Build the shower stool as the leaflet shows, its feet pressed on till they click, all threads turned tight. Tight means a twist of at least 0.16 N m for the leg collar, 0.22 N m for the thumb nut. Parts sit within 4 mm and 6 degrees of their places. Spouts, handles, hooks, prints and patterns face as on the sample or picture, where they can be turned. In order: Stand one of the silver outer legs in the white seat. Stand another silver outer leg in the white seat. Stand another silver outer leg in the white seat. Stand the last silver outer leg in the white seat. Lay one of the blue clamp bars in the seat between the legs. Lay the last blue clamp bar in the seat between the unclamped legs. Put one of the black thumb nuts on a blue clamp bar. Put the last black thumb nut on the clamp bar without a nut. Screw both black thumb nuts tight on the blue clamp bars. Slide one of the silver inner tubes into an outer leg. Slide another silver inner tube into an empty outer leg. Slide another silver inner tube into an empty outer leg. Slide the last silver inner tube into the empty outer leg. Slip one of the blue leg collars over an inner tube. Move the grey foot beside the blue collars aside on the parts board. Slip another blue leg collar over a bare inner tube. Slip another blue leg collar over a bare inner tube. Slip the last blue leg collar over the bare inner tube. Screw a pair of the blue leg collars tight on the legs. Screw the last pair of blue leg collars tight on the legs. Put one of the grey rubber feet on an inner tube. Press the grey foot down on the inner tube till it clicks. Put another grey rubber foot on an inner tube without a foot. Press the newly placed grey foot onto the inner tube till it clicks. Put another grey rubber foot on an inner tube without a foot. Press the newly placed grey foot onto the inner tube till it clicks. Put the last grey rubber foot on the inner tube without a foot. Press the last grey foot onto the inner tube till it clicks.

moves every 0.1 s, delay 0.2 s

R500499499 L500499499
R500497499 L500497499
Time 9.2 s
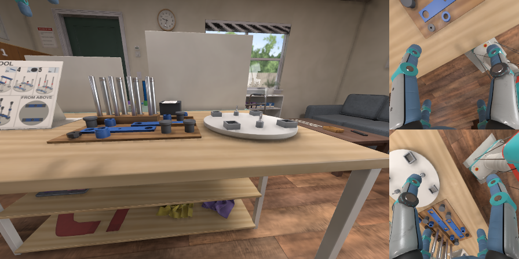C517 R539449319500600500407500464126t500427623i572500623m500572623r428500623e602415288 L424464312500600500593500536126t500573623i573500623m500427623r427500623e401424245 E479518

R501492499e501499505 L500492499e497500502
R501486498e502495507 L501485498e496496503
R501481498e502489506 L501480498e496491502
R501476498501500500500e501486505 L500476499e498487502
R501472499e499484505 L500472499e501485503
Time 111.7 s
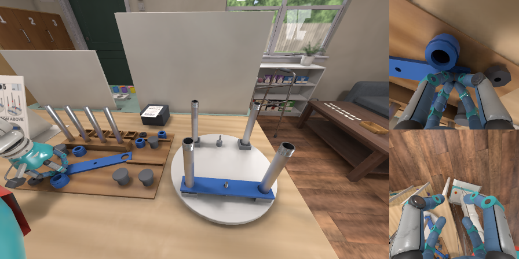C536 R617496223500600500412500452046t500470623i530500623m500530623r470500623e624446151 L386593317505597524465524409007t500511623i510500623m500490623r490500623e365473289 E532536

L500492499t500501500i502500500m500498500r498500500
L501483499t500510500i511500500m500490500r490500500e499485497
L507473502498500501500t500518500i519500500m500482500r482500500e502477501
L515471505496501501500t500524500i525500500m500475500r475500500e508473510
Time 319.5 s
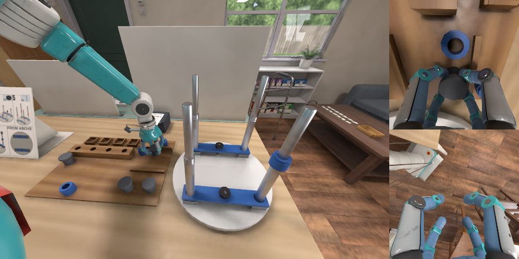C536 R616497223500600500585500447046t500470623i529500623m500530623r470500623e625449151 L456602350500600500433500575028t500520622i521500623m500478623r481500623e419490329 E532536

L510486480
L515495472e506495502
L517504469e512503502
L515509473
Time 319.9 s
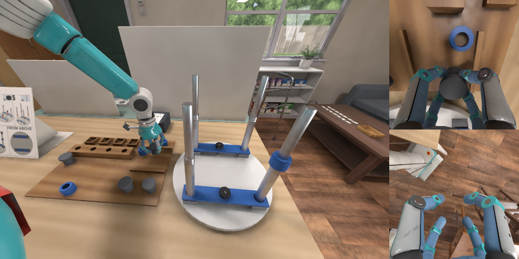C536 R616497223500600500585500447046t500470623i529500623m500530623r470500623e625449151 L458597346500600500433500575028t500520622i521500623m500479623r481500623e417486330 E532536

L511507480
L506503489
hold
hold
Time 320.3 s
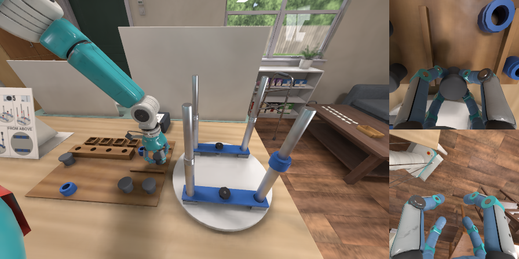C536 R616497223500600500585500447046t500470623i529500623m500530623r470500623e625449151 L464600336499600500433499575028t500520622i521500623m500479623r481500623e421488330 E532536

hold
L499499500
L499501499
L500503499
L500504500
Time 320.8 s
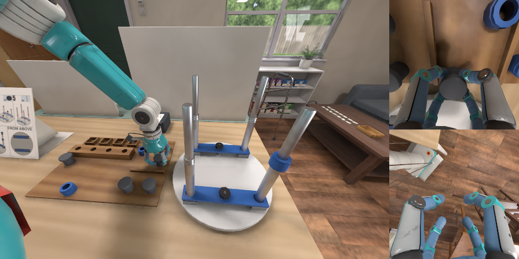C536 R616497223500600500585500447046t500470623i529500623m500530623r470500623e625449151 L465600335500600500433499575028t500520622i521500623m500479623r481500623e422489330 E532536

L500503500
L500503499
L500504499
L500504499
